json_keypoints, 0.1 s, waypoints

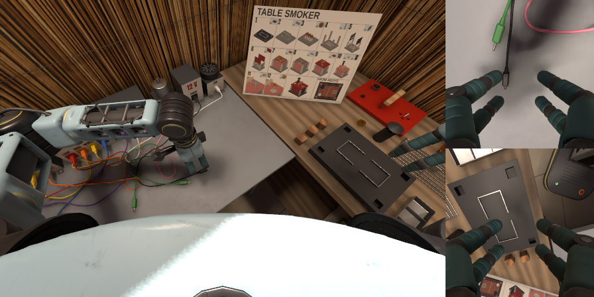R 260 -422 214, 0 0 -100, -30 96 0, 40, tips 18 -28 131, 19 28 131, -19 28 131, -19 -29 131. L 316 89 68, 1 0 -100, 88 48 1, 40, tips 19 28 131, 19 -28 131, -19 -29 131, -19 28 131. Base. Head 0 63. Camera 115 -1 542, 45 0 -89, 0 -100 0
{"right": {"points": [259.7, -422.4, 333.5, 268.8, -450.9, 213.5, 251.1, -393.7, 213.5], "thumb": [18.4, -28.3, 130.9], "index": [18.6, 27.7, 131.1], "middle": [-18.6, 28.3, 131.2], "ring": [-18.6, -28.6, 130.8]}, "left": {"points": [314.5, 89.2, 187.6, 342.6, 103.3, 67.9, 289.5, 74.5, 67.3], "thumb": [18.5, 28.5, 131.1], "index": [18.6, -28.1, 130.9], "middle": [-18.6, -28.6, 131.0], "ring": [-18.6, 28.4, 131.1]}, "base": [0.0, 0.0, 0.000], "head": [-0.001, 1.101]}

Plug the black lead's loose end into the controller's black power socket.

{"right": {"points": [260.4, -422.3, 333.4, 269.7, -451.2, 213.4, 251.7, -393.0, 213.4], "thumb": [18.4, -28.5, 131.7], "index": [18.6, 28.0, 131.1], "middle": [-18.6, 28.4, 131.5], "ring": [-18.6, -29.1, 130.6]}, "left": {"points": [297.0, 89.3, 177.9, 324.4, 100.9, 57.8, 268.7, 77.1, 58.1], "thumb": [18.5, 28.3, 131.1], "index": [18.6, -28.7, 131.2], "middle": [-18.6, -29.0, 130.9], "ring": [-18.6, 29.2, 131.3]}, "base": [0.3, 0.2, 0.000]}
